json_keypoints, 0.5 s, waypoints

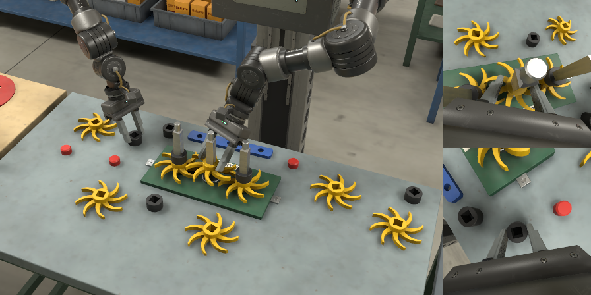R 482 -281 878, 12 32 -94, 93 -36 0, 40. L 559 -14 924, 55 -27 -79, -44 -90 -1, 57. Base. Camera 1608 386 1932, -72 -25 -65, -34 94 1
{"right": {"points": [467.6, -319.1, 990.5, 454.2, -269.5, 877.9, 510.6, -291.5, 877.7]}, "left": {"points": [492.0, 17.6, 1018.4, 541.6, -48.8, 923.6, 575.4, 20.1, 924.1]}, "base": [0.0, 0.0, 0.000]}

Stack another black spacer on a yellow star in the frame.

{"right": {"points": [474.1, -303.0, 1032.4, 464.0, -255.4, 919.8, 511.6, -272.6, 919.7]}, "left": {"points": [463.1, 36.6, 1043.6, 512.4, -29.9, 948.7, 546.2, 38.9, 949.0]}, "base": [-0.2, 0.0, 0.000]}
